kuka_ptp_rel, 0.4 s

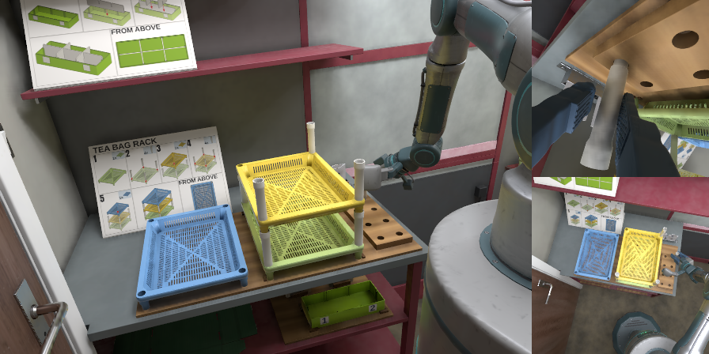R joints 36 70 93 -70 -42 21, 653 -262 78, 73 25 -64, -32 95 0, 30. Torso joints 409. Base. Camera -104 452 612, 81 -41 -42, -49 -87 -10

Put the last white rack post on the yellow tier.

PTP_REL {A1 -0.28, A2 0.70, A3 -1.09, A4 -0.10, A5 0.22, A6 0.49}
